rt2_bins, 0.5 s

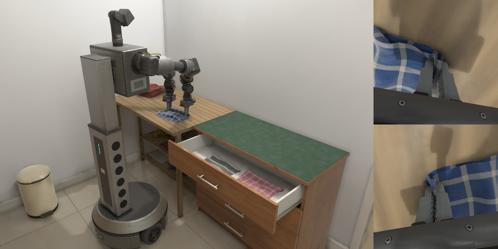R 541 -91 800, -10 0 -99, -99 -3 10, 5. L 535 96 798, -9 -1 -100, 99 6 -9, 11. Base. Camera -984 -1543 1670, 66 63 -41, 68 -73 -2

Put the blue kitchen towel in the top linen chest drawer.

0 120 127 168 128 117 127 243 121 128 169 129 119 121 242 128 128 128
